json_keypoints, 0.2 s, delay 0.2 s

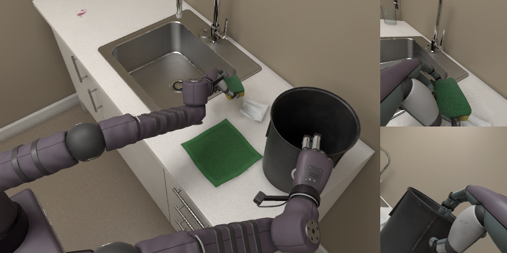R 810 -285 253, 63 38 -68, 59 34 73, 49, tips 15 10 140, 24 74 141, 6 74 140, -8 32 70, -22 32 62. L 936 119 92, 69 -26 -68, -36 -93 0, 45, tips 15 0 139, 15 -85 141, 7 -36 72, -9 -34 63, -22 -33 56. Camera 299 -487 1000, 36 49 -80, 80 -59 0
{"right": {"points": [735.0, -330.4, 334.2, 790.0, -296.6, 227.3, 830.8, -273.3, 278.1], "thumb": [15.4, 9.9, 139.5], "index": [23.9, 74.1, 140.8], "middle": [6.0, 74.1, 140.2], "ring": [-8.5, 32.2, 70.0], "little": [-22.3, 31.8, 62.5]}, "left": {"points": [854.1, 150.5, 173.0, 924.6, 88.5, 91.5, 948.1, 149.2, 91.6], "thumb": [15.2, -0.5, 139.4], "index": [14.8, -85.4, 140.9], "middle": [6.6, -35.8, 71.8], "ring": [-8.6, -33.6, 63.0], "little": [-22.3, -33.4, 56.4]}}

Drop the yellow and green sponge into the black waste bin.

{"right": {"points": [735.0, -330.4, 334.3, 792.8, -294.8, 231.0, 827.8, -274.8, 274.5], "thumb": [15.4, 14.9, 139.5], "index": [23.9, 69.2, 140.8], "middle": [6.0, 69.1, 140.2], "ring": [-8.5, 32.2, 69.5], "little": [-22.3, 31.9, 61.7]}, "left": {"points": [853.0, 144.6, 192.1, 925.7, 89.2, 110.5, 944.4, 135.1, 111.0], "thumb": [15.0, -7.9, 139.4], "index": [14.6, -77.1, 139.4], "middle": [6.6, -35.1, 73.2], "ring": [-8.6, -33.2, 63.8], "little": [-22.3, -32.8, 57.4]}}
